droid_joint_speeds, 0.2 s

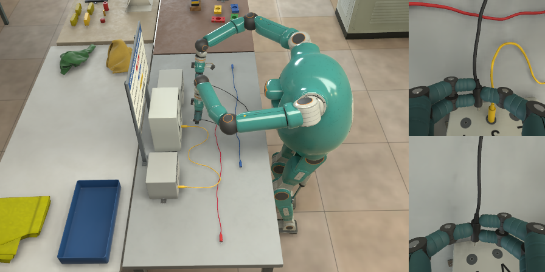R joints 81 63 -76 83 97 -67 -61, 553 -246 903, 11 20 -97, -12 97 19, 6, tips 0 -13 129, 12 11 129, -12 9 131. L joints 83 26 -64 77 67 -98 -24, 524 41 904, 12 14 -98, -4 99 14, 5, tips 0 13 129, 12 -9 130, -12 -9 130. Torso joints 481. Base. Camera 285 1484 2385, 10 -67 -74, -99 -10 -4

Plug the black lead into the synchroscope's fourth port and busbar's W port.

[-0.04, -0.21, 0.06, -0.49, 0.14, -0.10, -0.55, 1.00, 0.000, 0.000, 0.000, 0.000, 0.000, 0.000, 0.000, 0.000, 0.000, 0.13, -0.33, -0.06, -0.64, -0.01, 0.14, -0.45, 1.00, 0.000, 0.000, 0.000, 0.000, 0.000, 0.000, 0.000, 0.000, 0.000, 0.000, 0.000, 0.000, 0.00]
